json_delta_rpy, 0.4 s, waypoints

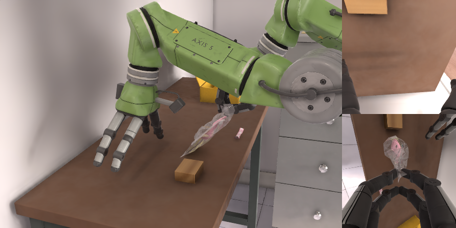R 562 97 892, 50 18 -85, 80 28 53, 0, tips 19 -6 147, 18 10 148, -18 5 147, -18 -5 146. L 649 321 841, 13 14 -98, -33 94 9, 126, tips 18 101 127, 18 -99 133, -18 -100 130, -18 100 130. Base. Camera 138 773 1175, 62 -70 -35, -76 -65 -3

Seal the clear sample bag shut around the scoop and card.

{"right": {"position": {"x": -35.0, "y": -14.8, "z": -50.3}, "rotation": {"roll": 1.7, "pitch": -5.4, "yaw": -0.1}, "thumb": {"thumb_x": -0.1, "thumb_y": 21.4, "thumb_z": -11.8}, "index": {"index_x": 0.0, "index_y": -31.0, "index_z": -17.9}, "middle": {"middle_x": 0.0, "middle_y": -26.9, "middle_z": -16.0}, "ring": {"ring_x": 0.0, "ring_y": 26.6, "ring_z": -15.6}}, "left": {"position": {"x": -0.3, "y": -0.2, "z": -0.6}, "rotation": {"roll": -0.1, "pitch": -0.2, "yaw": -0.2}, "thumb": {"thumb_x": 0.0, "thumb_y": 0.5, "thumb_z": -0.6}, "index": {"index_x": 0.0, "index_y": -4.1, "index_z": -4.9}, "middle": {"middle_x": 0.0, "middle_y": -2.1, "middle_z": -2.0}, "ring": {"ring_x": 0.0, "ring_y": 1.9, "ring_z": -1.8}}, "base": {"forward": 0.0, "left": 0.1, "turn_left": 0.0}}
